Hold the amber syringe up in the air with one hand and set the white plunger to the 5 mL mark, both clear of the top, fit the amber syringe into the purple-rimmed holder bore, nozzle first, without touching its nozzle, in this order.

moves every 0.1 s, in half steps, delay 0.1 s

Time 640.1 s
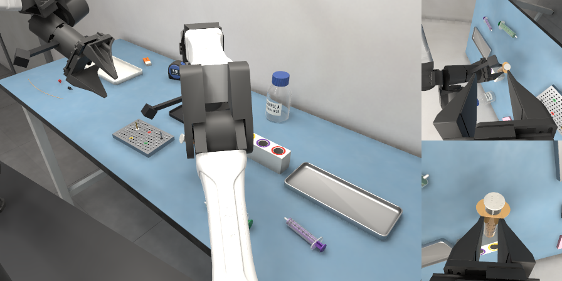C538 R494626412512599512472491595021 L453584402577559473440580502046

R519468503500526551500 L571494539571554490500
R522466500500526551500 L579494534569554491500
R526462500502526550500 L582494529565552491500
R530460497502526550500 L587496522563552490500
R534456494500528551500 L592498517559550490500
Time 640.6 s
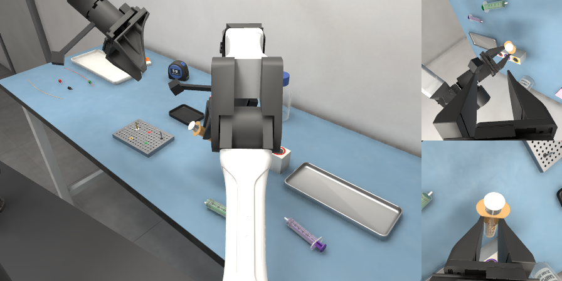C538 R498623412477597512494487599021 L469581410573565478460566563046

R537456492500528551500 L597502510557548489500
R539454490500528551500 L600502504555546489500
R542452485500528551500 L603506497555544487500
R546448482500530551500 L610506492553544487500
R548448482500530551500 L611512484550542486500
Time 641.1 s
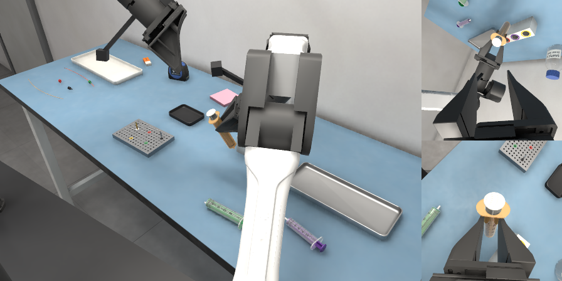C538 R505616410447583517518491598021 L489581412571567481493534594046

R547448480502528546500 L608518480544538487500
R542454483502522538500 L593528476537532488500
R532462485503518528500 L578532479527522491500
R521470490503512520500 L556530485517514493500
L535518492
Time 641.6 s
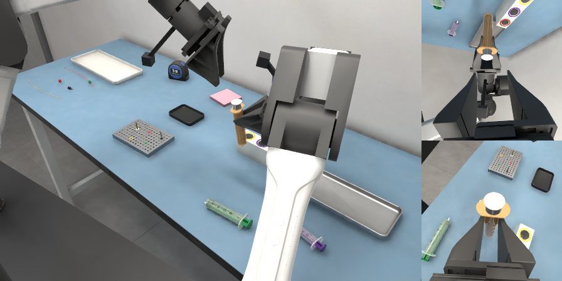C538 R514609406428564528537500593021 L508585408572567482519505598046

L520510497506504497500
R502482500502502502500
hold
hold
L517520493
L526530486498500502500
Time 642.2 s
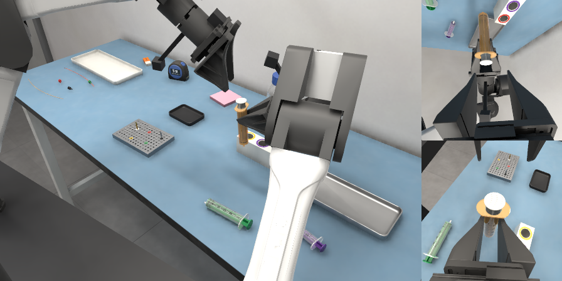C538 R515609405426561529539502592021 L512587407573566483522501598046

L533542480496500503500
L533550478495500505500
L530550483
L522546486
L515536491
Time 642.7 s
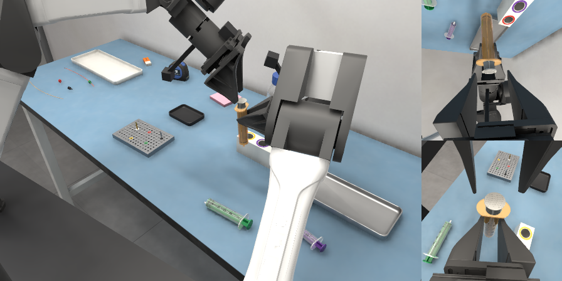C538 R515609405426561529539502592021 L517593404572566481523503597046

L507528495499500504500
hold
hold
hold
hold
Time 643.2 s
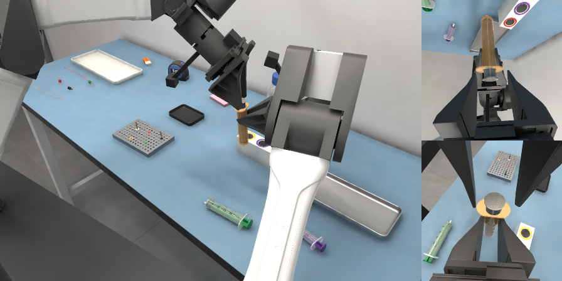C538 R515609405426561529539502592021 L519595403572566481523503597046

L504516497498500502496
hold
L503518495499500504496
L503518495
L504516497499500504496
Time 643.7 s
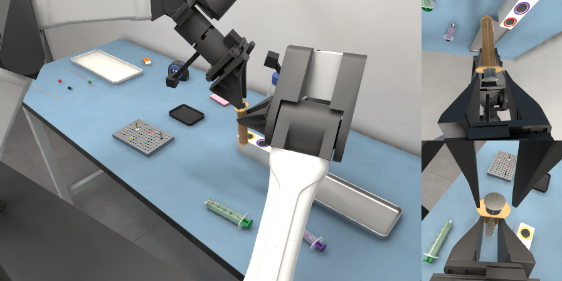C538 R515609405426561529539502592021 L519596403572567481523503597038

hold
L502512498498500502496
hold
L501512494498500502496
hold
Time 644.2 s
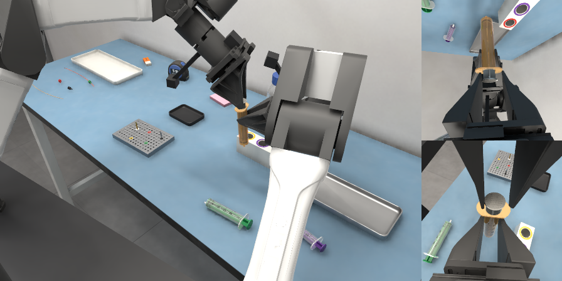C538 R516609405427561529539502592021 L519596403572566481523504597026

L502514498500498502496
hold
L500514502500498502496
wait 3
R503510495497500494500 L506486501501500496500
R511538492492498487500 L512464502504502487500
R518558487486498478500 L518448501505502481500
R523576482481498471500 L523438502505502479500
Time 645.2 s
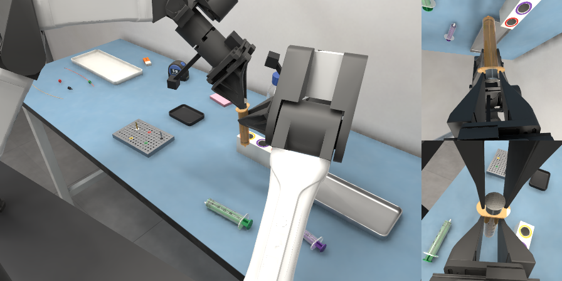C538 R516609405427562529539502592021 L519596403573566481523504597022

R527582479478498467500 L523434502506502477500
R527580477478498467500 L522434500
R525574480
R523570480482498475500
R519564481482498479500
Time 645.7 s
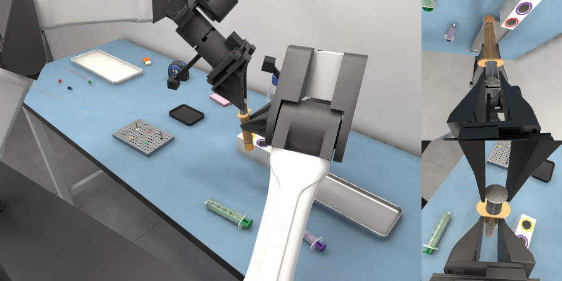C538 R518613404433569527539502592021 L519596403573566480523504597022

hold
hold
R509532490492500491500 L512466500502502488500
R501508496498500498500 L502492498502500498500
R500504498500500500500 L501496496500500500500
L500496500
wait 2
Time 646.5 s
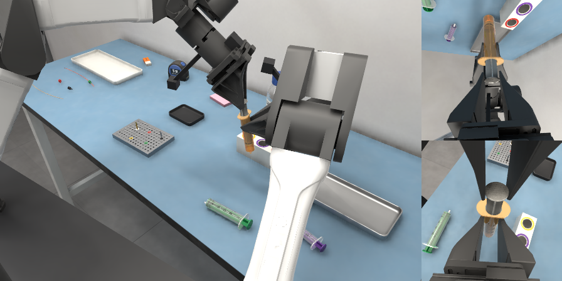C538 R518613404432569527539502592021 L519596403572566480523504597022

L500496500500500498524
hold
hold
L502498498500500500500
R504504497 L494486501
L481464507
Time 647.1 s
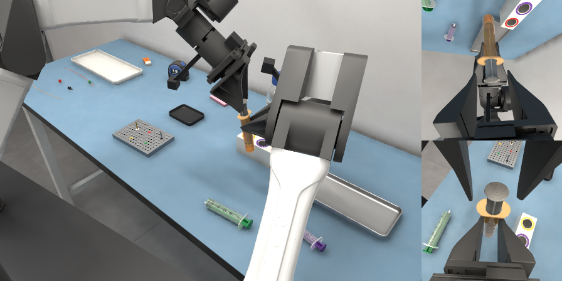C538 R518613404433569527539502592021 L519596403572566480523504597046

R510492511500504500500 L470448505502498498500
R525472528505512505500 L461436507503496495500
R541460552508518511500 L462446500505494493500
R552464566509522519500 L466482489507490495500
R554488570508522521500 L472518476508484497500
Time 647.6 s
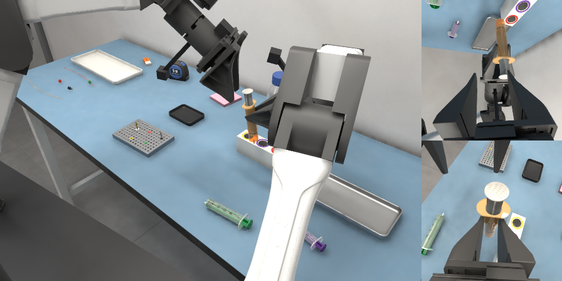C538 R523607411432564536546499589021 L513589402573566483520502598046

R549516563506520521500 L474534464510482498500
R538534548503514518500 L473530450512482498500
R528542534502510512500 L473514448512484498500
R518536521 L475500460510486498500
R510524513 L484492474
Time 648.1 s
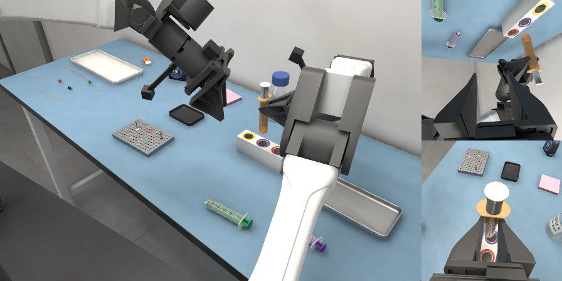C538 R530612420430557543554503584021 L508596395574567496509496600046

R507512507503502504500 L490490487504496497500
hold
hold
hold
R505522503501500506500
R507534503503498508500
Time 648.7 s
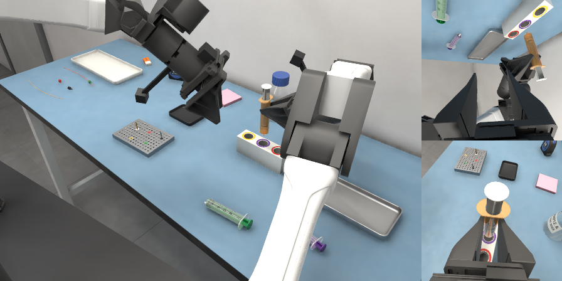C538 R530614421430556545555501584021 L506596393574567499506494600046

R504546501
R502546500
R502534500
R502526500501498504500
R502518498
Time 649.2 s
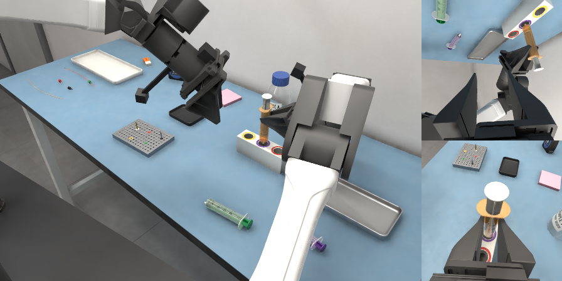C538 R531620422429555545554501584021 L506596393574567499506494600046

hold
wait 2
R504510501500500502500
R504512501
R504514501
R504514501502500500500
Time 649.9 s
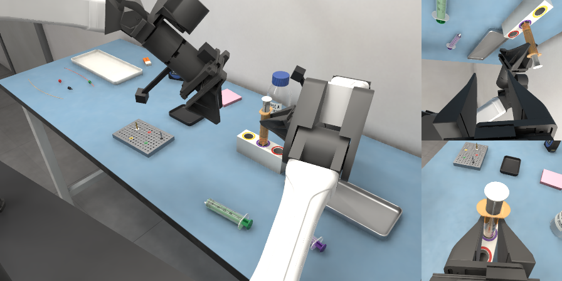C538 R531622421428554544553502585021 L506596393574567499506494600046

R504518501
R504526499502498500500
R504536497
R502548498
R502558500498498500500
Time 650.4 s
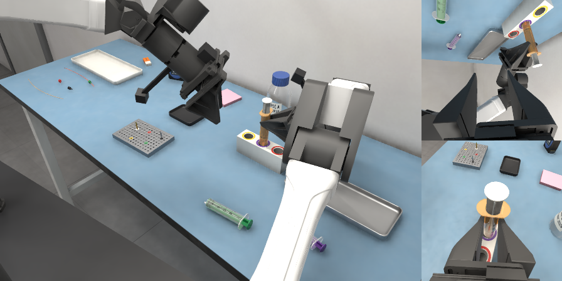C538 R531623422428553544553501585021 L506596393574567499506494600046

R504566499
R502570498
R504552497
R504530499
R504518499
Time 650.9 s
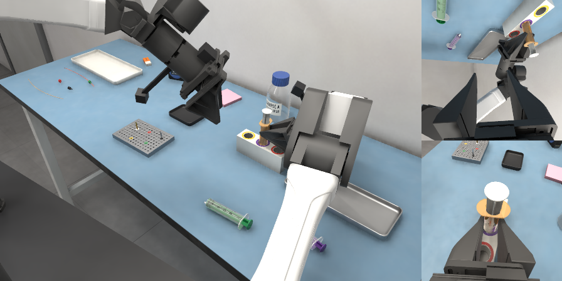C538 R531630422427552543552502585021 L506596393574567499506494600046

hold
hold
R504522499
R504524499499498496500
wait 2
R504520499
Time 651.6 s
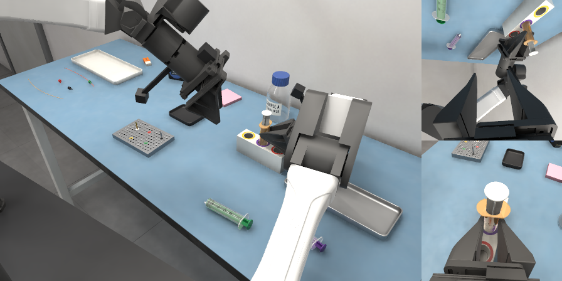C538 R531631422427552543551501586021 L506596393574567499506494600046

hold
R504518499499500496525
R502512498500500498500
R500506498500500500500
R499504496
R503500495
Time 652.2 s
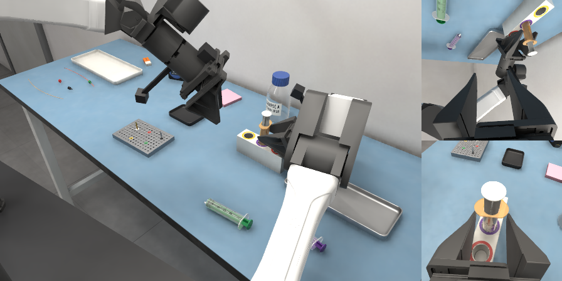C538 R531631422427553543551500586046 L506596393574567499506494600046

R507496495
R514490489
R527482481
R542474473502500500500
R550466461
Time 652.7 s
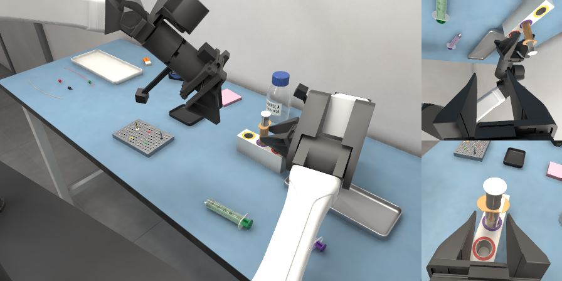C538 R533630420427553543551502586046 L506596393574567499506494600046

R553460451
R548456445500498502500
R540448447
R531446454
R522454462
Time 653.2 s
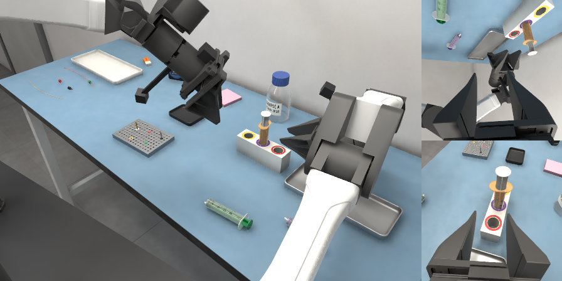C538 R542624409425552541550504586046 L506596393574567499506494600046

R514464473
R507474483
hold
hold
hold
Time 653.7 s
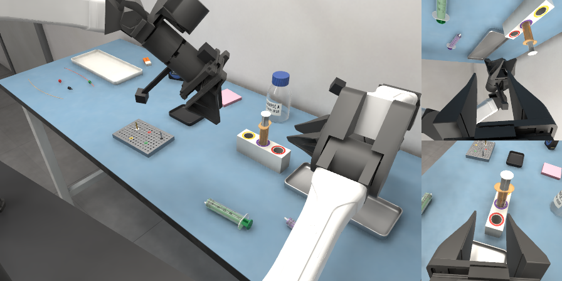C538 R544620405425552542550502586046 L506596393574567499506494600046

hold
hold
hold
hold
hold
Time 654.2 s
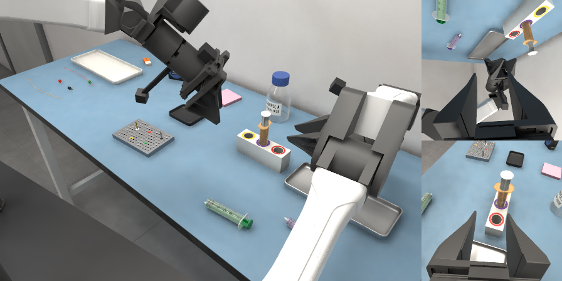C538 R544620405425552542550502586046 L506596393574567499506494600046

hold
hold
hold
hold
hold
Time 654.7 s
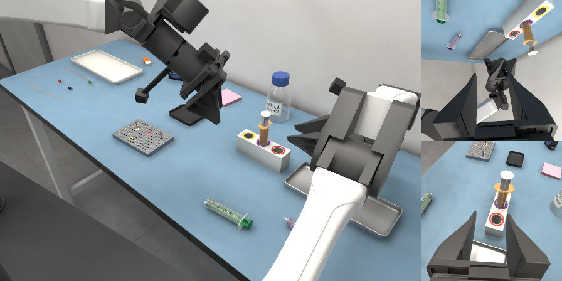C538 R544620405425552542550502586046 L506596393574567499506494600046

done
